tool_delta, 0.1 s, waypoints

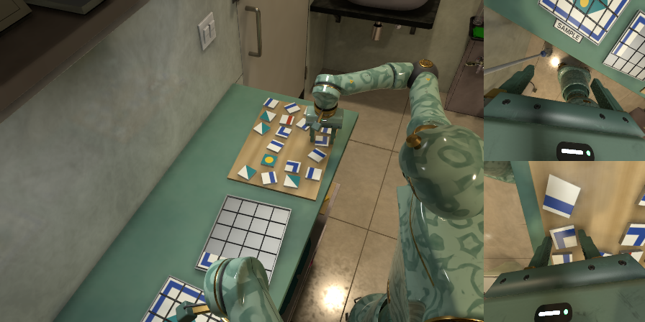R 191 924 886, 0 100 0, -98 0 21, 52. L -49 714 216, -1 100 0, 17 0 99, 110. Base. Camera 1801, -6 75 66, 100 8 0

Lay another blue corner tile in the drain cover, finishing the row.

R500500500500501500487 L500500500500499501500 B500501500
